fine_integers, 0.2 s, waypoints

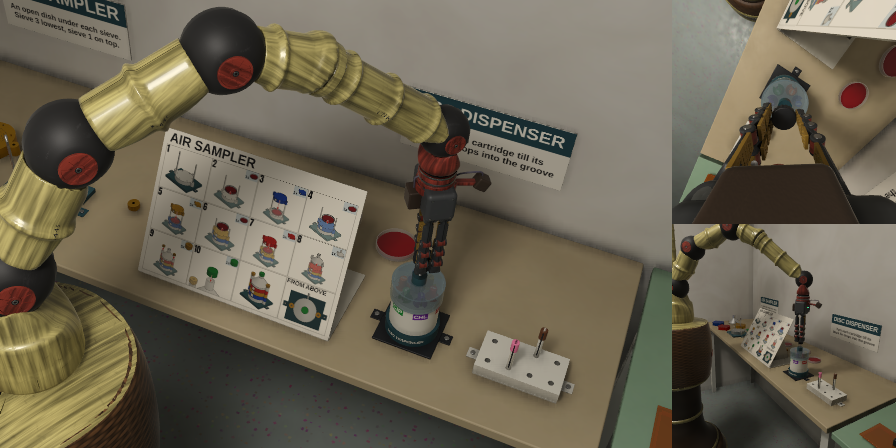R 668 -245 986, 1 0 -100, 56 83 0, 38. Base. Camera -261 -888 2105, 53 49 -69, 71 -70 5
66777,-24500,98593,9096,29962,7,3770,0,0,0

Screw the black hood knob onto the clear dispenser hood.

66634,-24360,98593,9101,29969,15,2811,5,-41,1
